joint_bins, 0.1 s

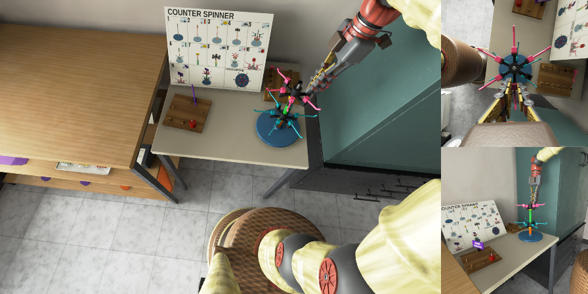R joints 3 -3 23 88 11 77 -113, 521 30 255, -7 19 -98, 95 31 -1, 12. Torso joints 2. Base. Camera 34 206 732, 41 10 -91, 24 -97 0

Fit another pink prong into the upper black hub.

128 126 128 130 128 126 136 0 128 128 128 128
